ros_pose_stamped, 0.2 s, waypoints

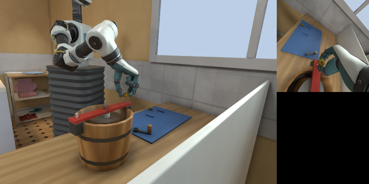R 547 -446 220, 0 0 -100, 64 77 0, 21, tips 16 28 124, 24 64 126, 7 64 125, -10 43 56, -22 42 51. Base. Camera 763 -989 366, -28 93 -23, 95 30 4
pose: {position: {x: 0.5466, y: -0.4464, z: 0.2201}, orientation: {x: -0.339, y: -0.941, z: 0.000, w: 0.002}}
gripper: {position: 0.0210}
thumb: {thumb_x: 0.0159, thumb_y: 0.0281, thumb_z: 0.1241}
index: {index_x: 0.0240, index_y: 0.0641, index_z: 0.1256}
middle: {middle_x: 0.0067, middle_y: 0.0641, middle_z: 0.1249}
ring: {ring_x: -0.0105, ring_y: 0.0425, ring_z: 0.0560}
little: {little_x: -0.0222, little_y: 0.0423, little_z: 0.0509}
base: {forward: 0.0000, left: 0.0000, turn_left: 0.000}

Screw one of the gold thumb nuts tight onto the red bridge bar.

pose: {position: {x: 0.5454, y: -0.4460, z: 0.2200}, orientation: {x: -0.339, y: -0.941, z: 0.000, w: 0.002}}
gripper: {position: 0.0061}
thumb: {thumb_x: 0.0172, thumb_y: 0.0420, thumb_z: 0.1201}
index: {index_x: 0.0227, index_y: 0.0565, index_z: 0.1235}
middle: {middle_x: 0.0064, middle_y: 0.0576, middle_z: 0.1224}
ring: {ring_x: -0.0107, ring_y: 0.0427, ring_z: 0.0559}
little: {little_x: -0.0218, little_y: 0.0423, little_z: 0.0508}
base: {forward: 0.0000, left: -0.0001, turn_left: 0.000}
